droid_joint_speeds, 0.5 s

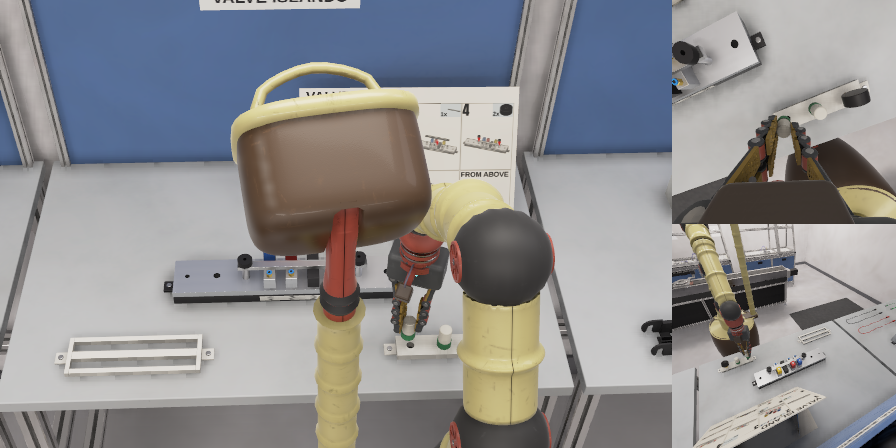R joints -2 -17 33 117 1 45 25, 408 15 84, 3 1 -100, -40 -92 -2, 21. Torso joints 124. Base. Camera -616 262 1386, 69 -8 -72, -10 -99 1

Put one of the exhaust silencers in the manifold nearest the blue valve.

[-0.36, -0.06, 0.03, -0.06, 0.11, -0.34, -1.78, 0.89, 0.000, 0.000, 0.000, 0.000]
